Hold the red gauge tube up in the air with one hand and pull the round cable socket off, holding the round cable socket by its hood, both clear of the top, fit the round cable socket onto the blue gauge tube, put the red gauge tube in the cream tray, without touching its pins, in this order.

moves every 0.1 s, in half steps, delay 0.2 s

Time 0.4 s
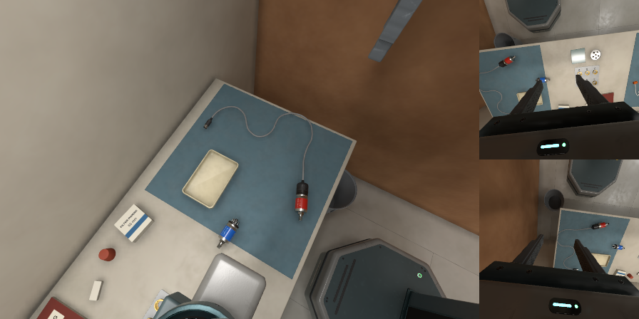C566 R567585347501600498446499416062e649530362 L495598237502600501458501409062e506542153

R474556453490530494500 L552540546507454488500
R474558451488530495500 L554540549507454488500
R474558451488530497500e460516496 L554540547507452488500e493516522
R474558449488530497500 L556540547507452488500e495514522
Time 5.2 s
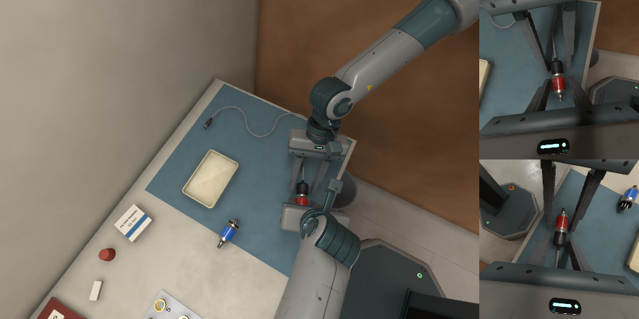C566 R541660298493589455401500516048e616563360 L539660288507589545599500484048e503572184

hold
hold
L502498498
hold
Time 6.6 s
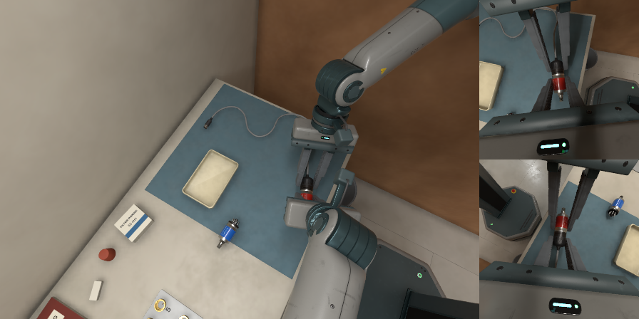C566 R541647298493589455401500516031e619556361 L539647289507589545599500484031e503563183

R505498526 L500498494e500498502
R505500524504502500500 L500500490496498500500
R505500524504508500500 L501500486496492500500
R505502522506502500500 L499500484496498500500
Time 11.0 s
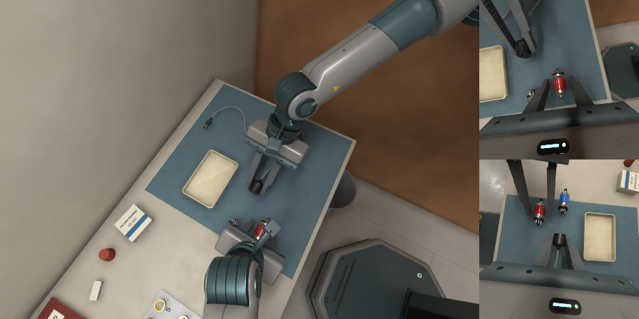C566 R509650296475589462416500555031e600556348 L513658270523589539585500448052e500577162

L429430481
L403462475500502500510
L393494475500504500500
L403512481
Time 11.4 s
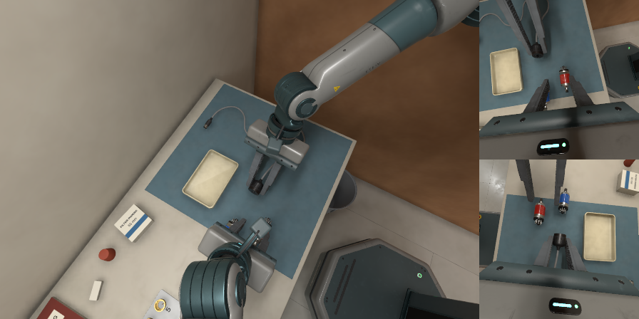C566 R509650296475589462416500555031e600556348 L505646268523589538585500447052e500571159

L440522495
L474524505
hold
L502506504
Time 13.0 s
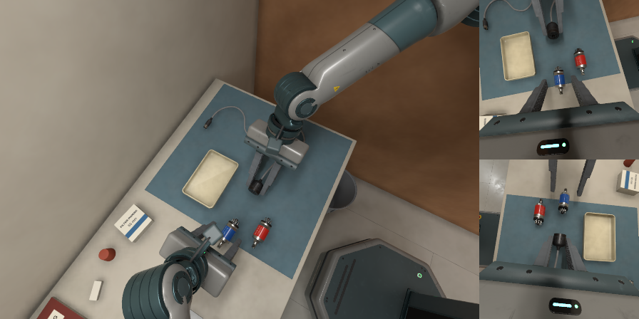C566 R509650296475589462416500555031e600556348 L490650267525589538584500446054e500576161

R463498436 L506536504
R465498440e452504454 L504530502
R474498453e464502464 L504522502500502502500
R483498469 L504514502
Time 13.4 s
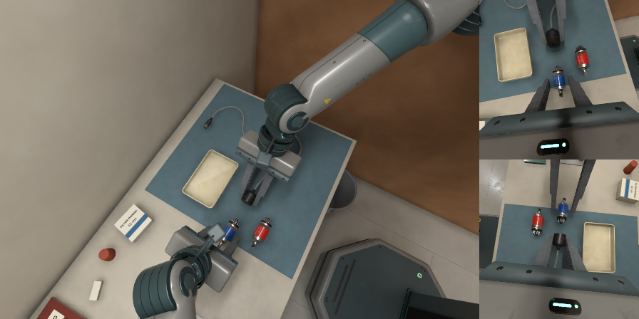C566 R503650288475589462416500554031e593557343 L490657268525589538584500446048e500579163

L504506502
R500498494
R502498498
L502498500500500500470
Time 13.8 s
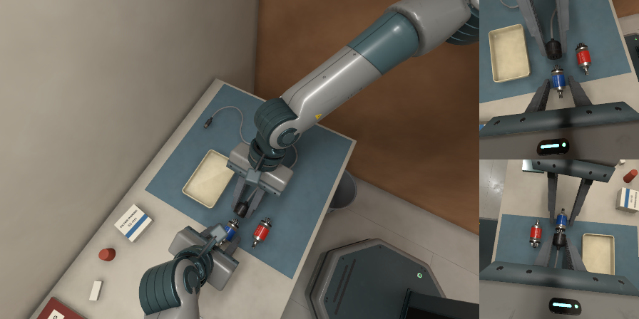C566 R499650281475589462416500555031e589556338 L491660268525589538583500445048e500581163

hold
hold
hold
hold
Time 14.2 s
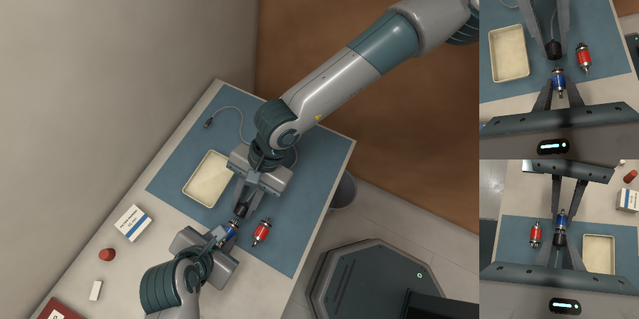C566 R499650281475589462416500555031e588556338 L491660268525589538583500445031e500581164

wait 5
R504506502 L502486500
R504516502 L502474500
R504522502 L502466500
R502520500 L504468500
R502512500 L504476500
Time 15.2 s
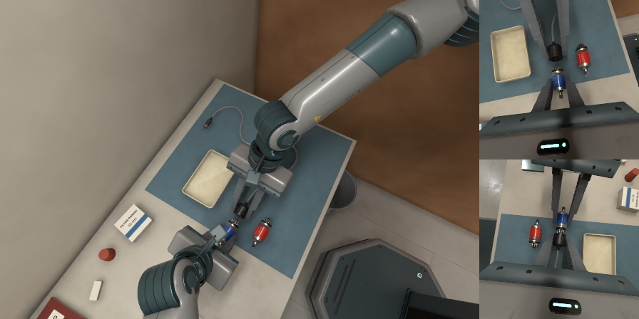C566 R499653281475589462416500555031e588558338 L490657268525589538583500445031e500579163

hold
hold
hold
hold
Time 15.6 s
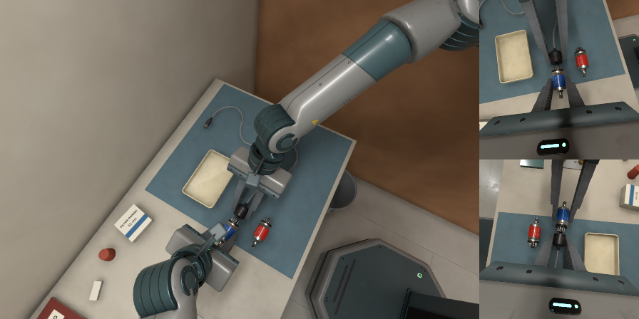C566 R499654281475589462416500555031e588559338 L491655268525589538583500445031e500578163

R500498498500502500500
R498500494
R498498492
R496498490
R495498488
R495498488
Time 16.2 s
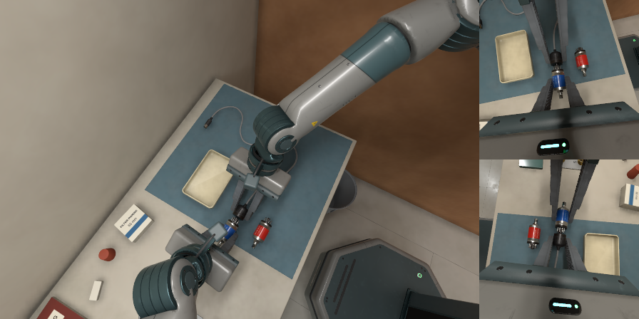C566 R499655281475589462417500555031e587559337 L491655268525589538583500445031e500578163

R498498490
hold
hold
hold
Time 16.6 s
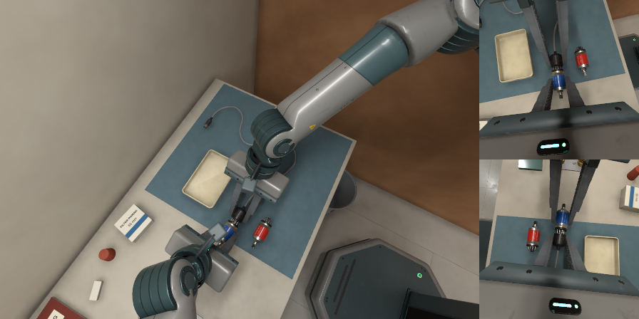C566 R498655279475589462417500555031e586559336 L490655268525589537583500445031e500578163

R495498488 L506496504504500498500
R493498482496500502500
R489498476
R489496474 L508496506504500498500
R489498478498496502500 L508496508504504498500
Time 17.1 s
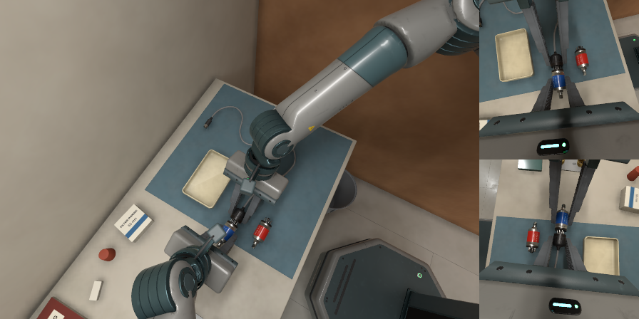C566 R497655279475589462417500555031e586559335 L490655267525589538584500445031e500578162

R491496480496494504500
R493496480496504504500 L513496511504498498500
R495496482496512504500 L517496513504490498500
R495496482496502502500 L515494515504500498500
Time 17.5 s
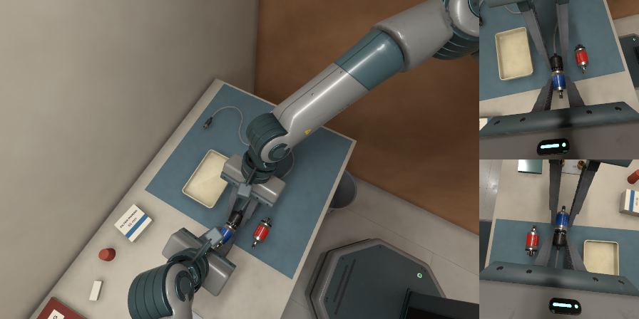C566 R496655277476589462416500554031e585560334 L489655266525589538583500445031e500579162

R493496482496488502500 L513494515504512498500
R493496482496496504500 L513496515504506496500e501508516
R495498482496508504500 L517496515506492498500e500500500
R495496480496502504500 L517494515506498498500
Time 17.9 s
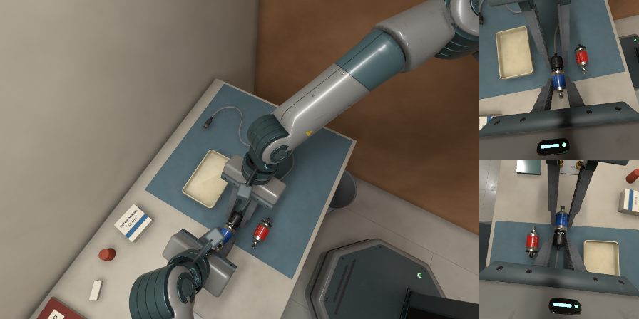C566 R496654276475589462417500555031e584560334 L489655266525589538584500445031e500578162

R493494480496490502500 L515492515504512498500
R493496480496496502500 L515496517504504496500
R493498482496510502500 L517498517504492498500
R493496480496504504500 L517496517506498498500
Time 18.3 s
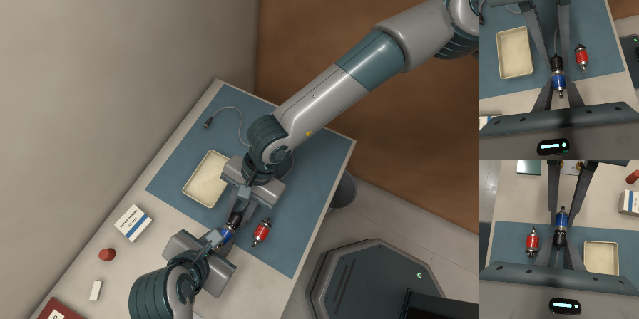C566 R496654276475589462416500555031e584560333 L489655266525589538583500445031e500578161

R493494478496490504500 L515492517506512498500
R493496478496496504500 L517494517504504496500
R493498480494508504500 L519496517504492498500
R493496480494502504500 L519496517506498498500
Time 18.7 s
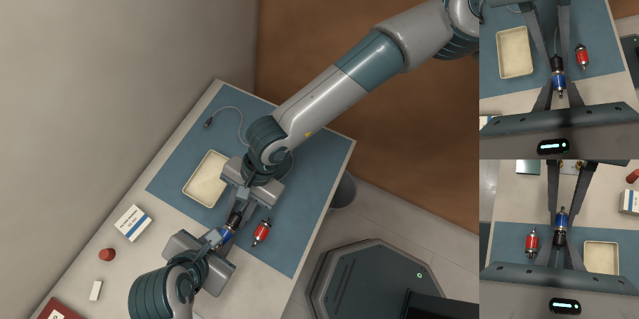C566 R495655276476589462416500554031e584560333 L489655266525589537583500444031e500578162

R493494478496488504500 L515494517506512498500
R493496478496496502500 L515494517506504496500
R493498480496510502500 L519496517504492496500
R493496480496504502500 L517496517506498498500
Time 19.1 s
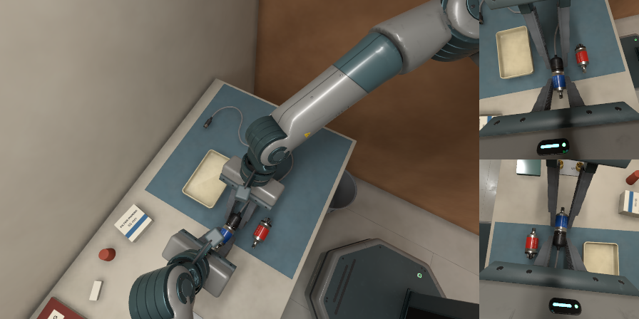C566 R495655275476589462416500554031e583561333 L489655266525589537583500444031e500578162

R493494478496488504500 L515492517506512498500
R493494480496490504500 L515494517506512498500
R495498482496500504500 L517496517504502498500
R502498492 L519496515504496498500
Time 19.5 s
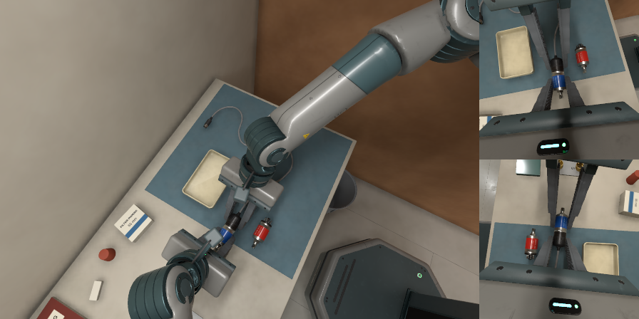C566 R495655275476589462416500554032e583561333 L489655266525589538583500444031e500579162

R508496500498504502500 L519494515502496498500
R512496509500502500500 L515494515502498500500
R515498515e506500508 L513496513500500500500
R511498514e504498504 Le501496514
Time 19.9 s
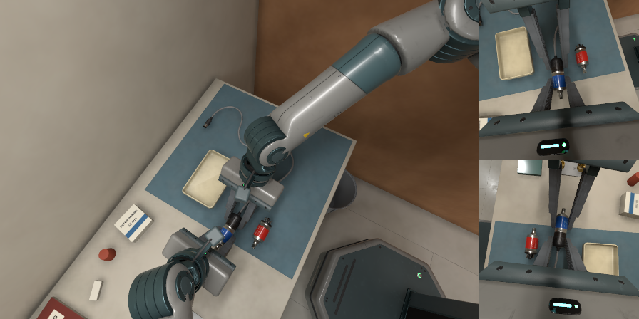C566 R495655276475589462416500555031e584560334 L490655267525589538583500445031e500578162

R508498508e500500500 L504498504
Re500504500
hold
hold
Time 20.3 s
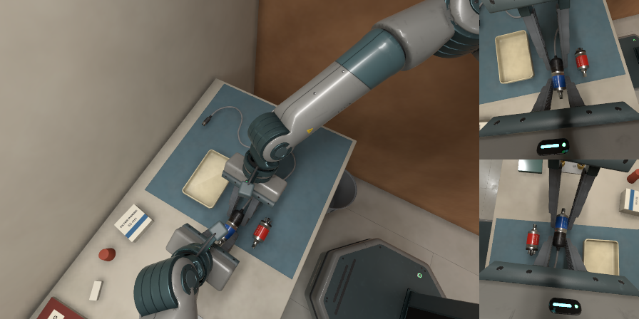C566 R497655277475589462417500555031e585559334 L491655269525589538583500445031e500577163

R502508502 L500508498
R502518500 L500518498
R502524498 L500524498
R500524498 L500524498
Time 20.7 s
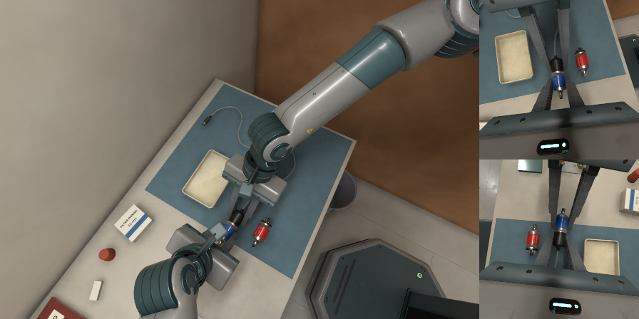C566 R497656277475589462417500555031e585560334 L491656268525589538583500445031e500578164

R502518498 L502516498
R502510498 L502510500502498500500
hold
R502500500 L502500500
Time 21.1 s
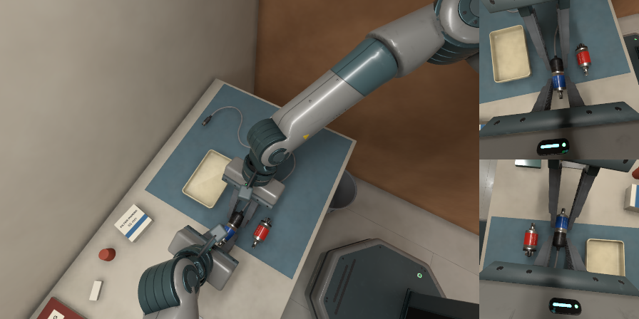C566 R496660277475589462417500555031e584563334 L491660268525589538583500445031e500580164

hold
hold
R502498500500500500521 L502498500500500500521
hold
hold
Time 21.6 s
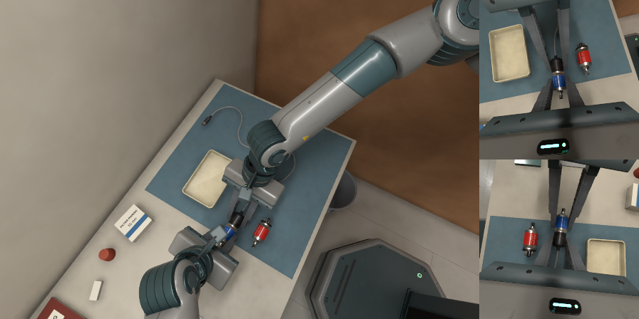C566 R496660277475589462416500555031e584563334 L491660268525589538583500445031e500581163

L504498500
R504488500 L504488500
R504468500 L504472500500498500500
R506438504 L508446502
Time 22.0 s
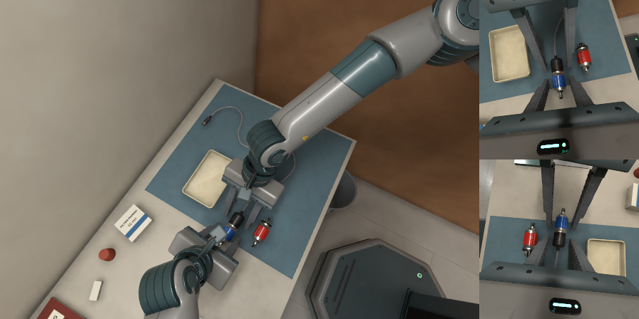C566 R496660277476589462416500555052e584563334 L491660268525589538583500445052e500580163

R511404512 L520420501500498500500
R521384529 L546420502500498500500
R534382548e552438538 L580442504500498500500
R545396564498500500510e562448547 L600476505500498500510
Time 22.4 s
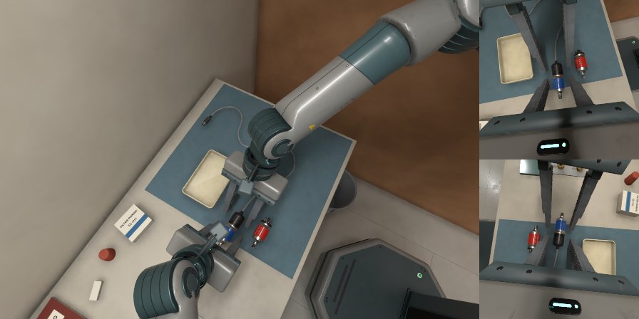C566 R497649278475589463417500555052e586558335 L492651268525589539584500446052e500577162

R549414572 L600502503500496500500e500484498
R545436564 L576516498
R532456547 L544522494
R521474527 L520522491
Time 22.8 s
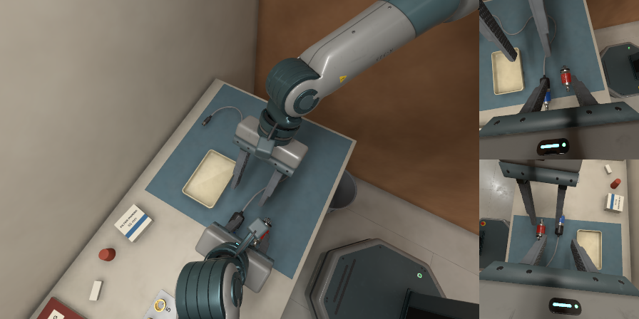C566 R505630290475589462417500555062e599545344 L509647269523589539585501448062e500570159

R511486512 L504512494
hold
hold
hold
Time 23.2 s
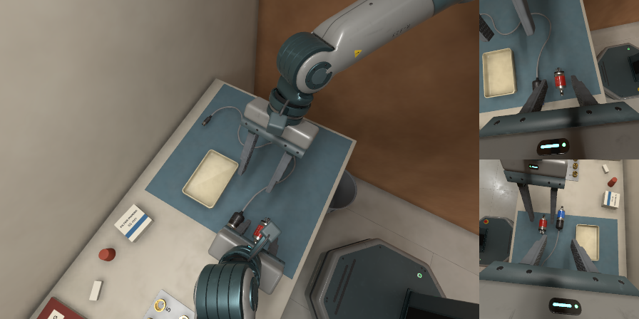C566 R507628294475589462417500555062e602543347 L511650268524589539585500448062e500571158

L504510500500500500486
L506522502
L508534504
L508538506500498500500
L506536506
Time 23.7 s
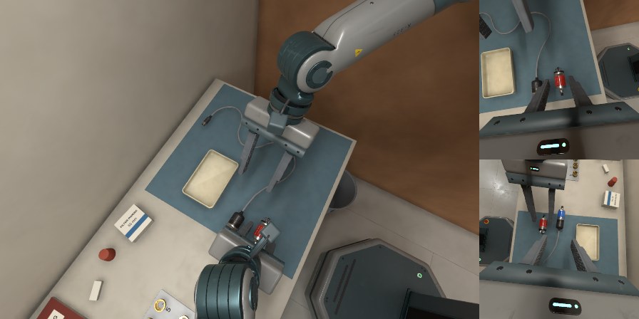C566 R507627294475589462417500555062e602543347 L511653268524589539585500448048e500573159

L506530504
L506520502
L504512502
hold
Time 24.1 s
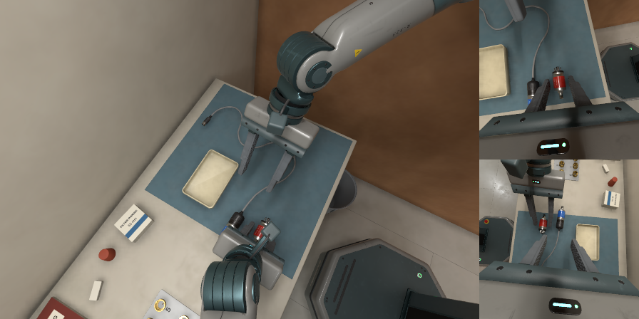C566 R507627294475589462417500555062e602543347 L512658269524589539586500448048e500576160

L502502500
hold
L502500500500500500470
L502498500
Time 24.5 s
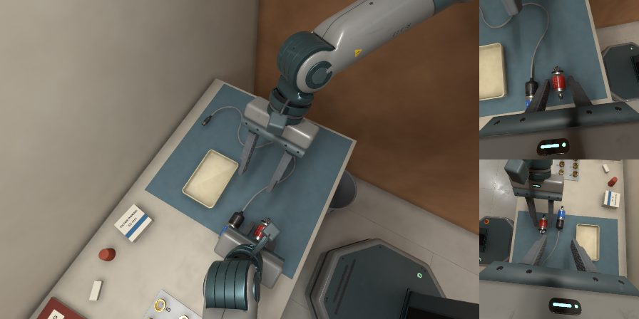C566 R507627294475589462417500555062e602543347 L512660269523589539586500449048e500577161

hold
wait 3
L502478500
L500456502
L485426517
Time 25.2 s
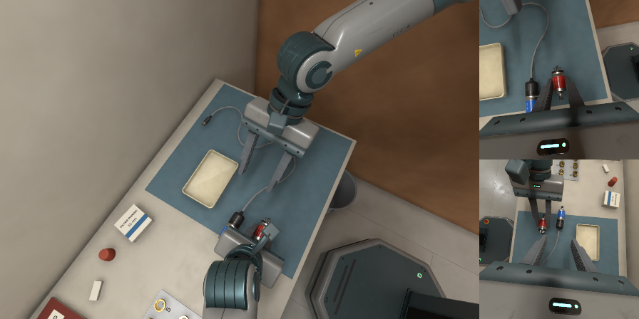C566 R507627294475589462417500555062e602543347 L512660269524589539586500449031e500577161

L468412536
L443430563
L426460586
L413484598
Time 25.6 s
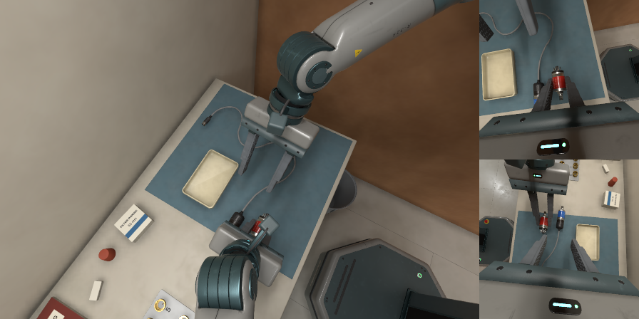C566 R508627293475589462417500555062e602543347 L509649273524589539586500449031e500572165

L409494602
L409496600
L414498596500498504500
L424506584
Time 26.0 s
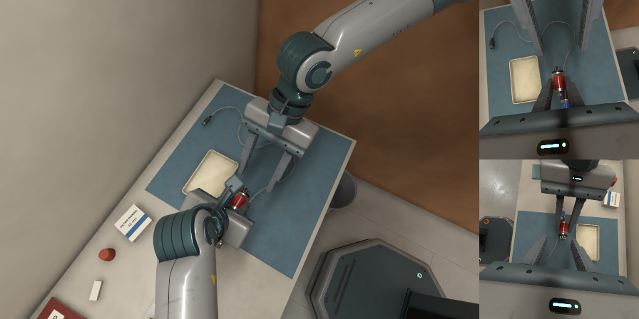C566 R507628294475589462417500555062e602543347 L494645290525589539585499448031e503575185

L435514571
L451524554
L470530533
L487528515
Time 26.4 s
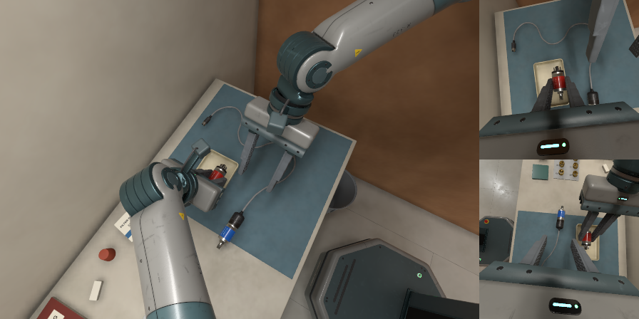C566 R508627294475589462417500555062e602543347 L481647304524589538586499448031e510579207

L496520500
L500508496
hold
hold
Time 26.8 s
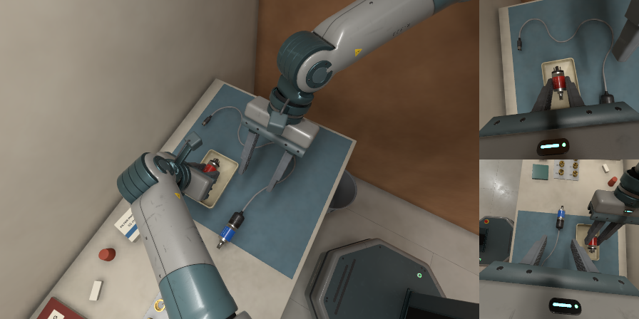C566 R508627294475589462417500555062e602543347 L478651307523589539586500449031e513582212

hold
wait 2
L504496494
hold
hold
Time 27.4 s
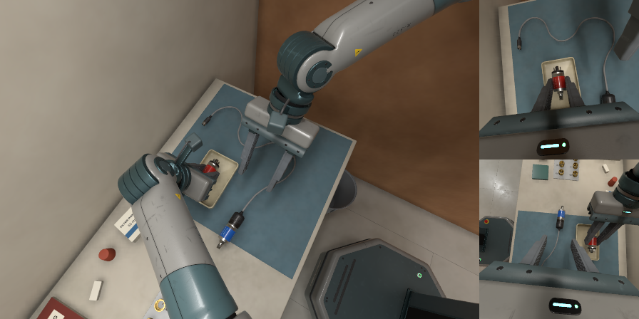C566 R508627294475589462417500555062e602543347 L478652307523589539586500449031e513582212

hold
L504512496
L504524498
L504534498
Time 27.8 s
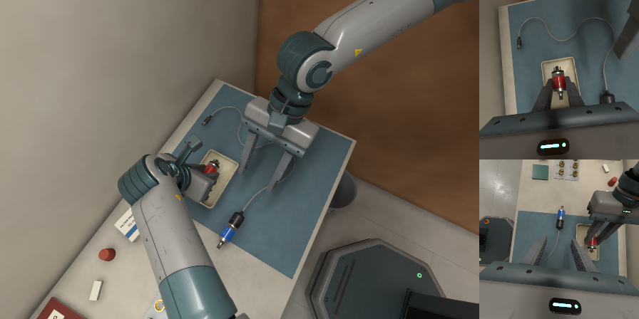C566 R508627294475589462417500555062e602543347 L478652307523589539586500449031e513582212

L504532498
L504526498
L504516498
hold
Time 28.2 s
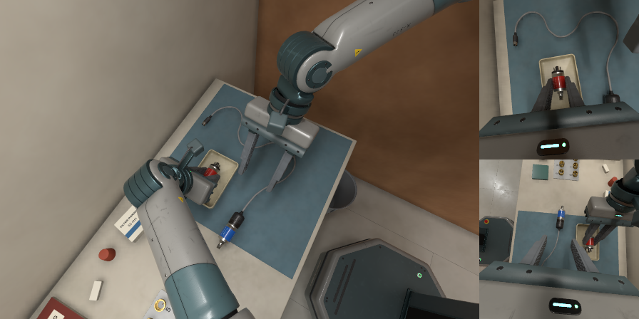C566 R507628294475589462417500555062e602543347 L478658307523589539586500449031e514586213

hold
hold
L504498496500500500517
hold
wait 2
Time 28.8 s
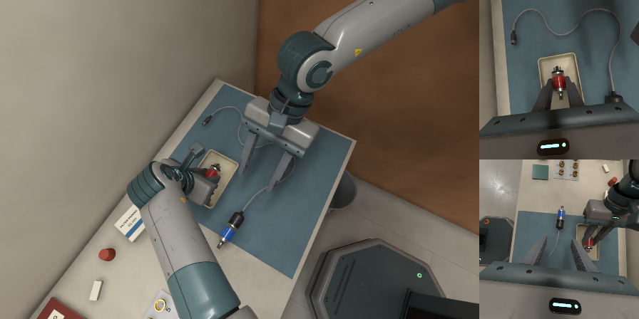C566 R508627294475589462417500555062e602543347 L478659307523589539586500449031e514586214

hold
hold
L502494496
L502484496
L504466496
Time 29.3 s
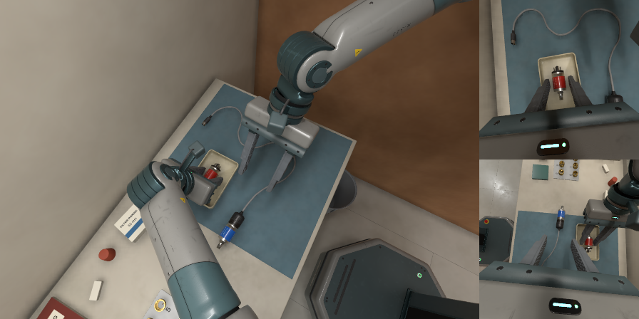C566 R508627294475589462417500555062e602543347 L478659307523589539586500449048e514586214

L502436494
L500406492500500500514
L495390482
L489388471
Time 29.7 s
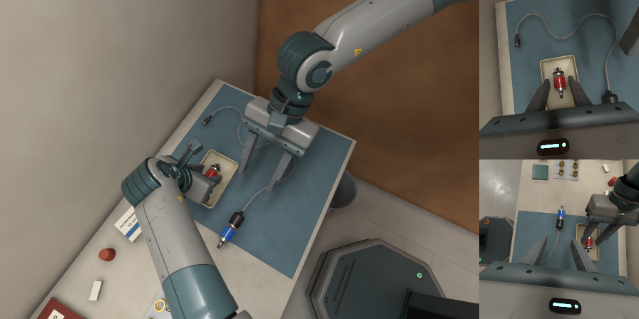C566 R507628294475589462417500555062e602543347 L478653307523589539586500449049e513584212

L482400461
L482414459
L484436463
L491458472
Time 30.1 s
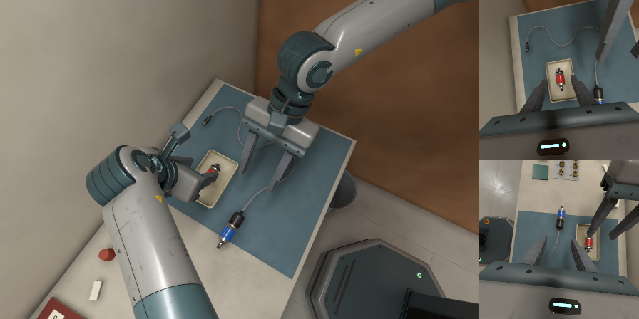C566 R508627294475589462417500555062e602543347 L475635303523589539586500449062e510573208

L495476484
L500490492
hold
hold
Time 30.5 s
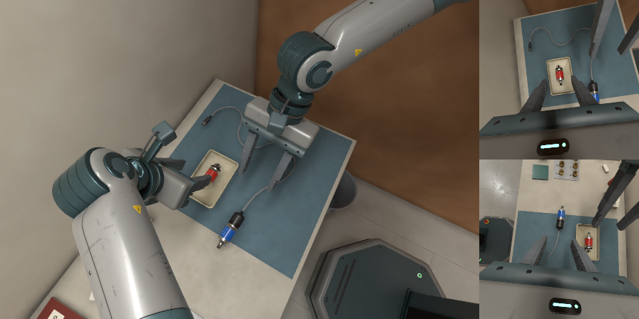C566 R507627294475589462417500555062e602543347 L473628299523589539586500449062e509569204

hold
hold
hold
hold
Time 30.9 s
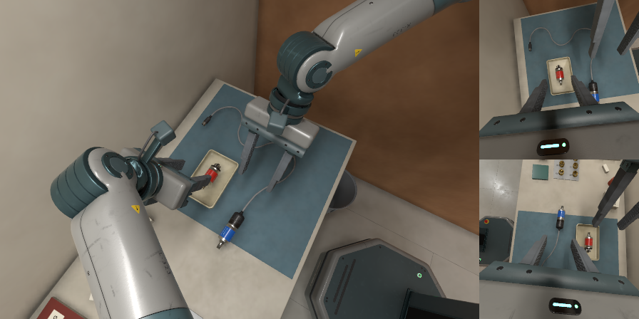C566 R507627294475589462417500555062e602543347 L473628298523589539586500449062e509569204

hold
hold
hold
hold
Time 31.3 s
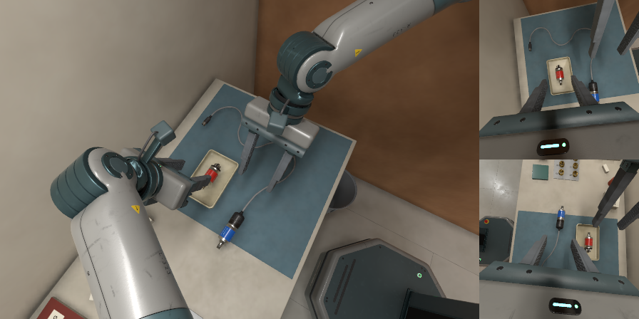C566 R507627294475589462417500555062e602543347 L473628298523589539586500449062e509569204

done
